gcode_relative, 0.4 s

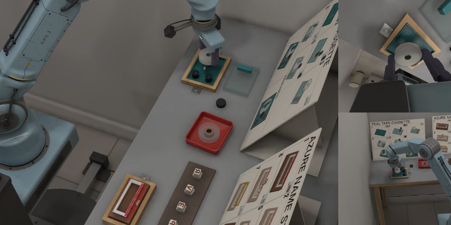R 451 -388 54, 1 -1 -100, -64 -77 0, 53. Camera -553 -801 1146, 55 29 -78, 41 -91 -6

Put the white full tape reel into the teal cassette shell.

G91 G1 X-0.1 Y0.7 Z-10.6 A0.0 B0.0 C0.0 S43.1
